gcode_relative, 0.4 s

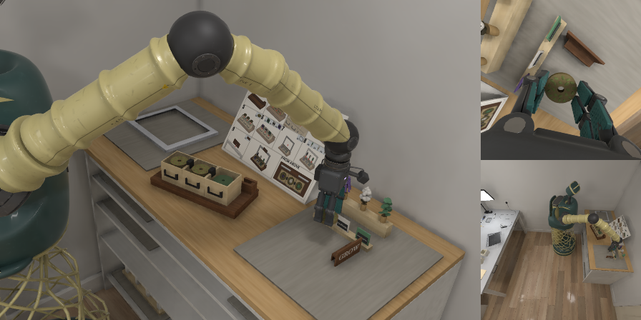R 848 -270 114, 0 -1 -100, -75 -66 0, 53. Base. Camera 260 -1173 915, 29 80 -53, 95 -32 4

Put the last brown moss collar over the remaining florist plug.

G91 G1 X-60.5 Y73.4 Z14.7 A0.1 B-0.1 C-0.2 S44.5
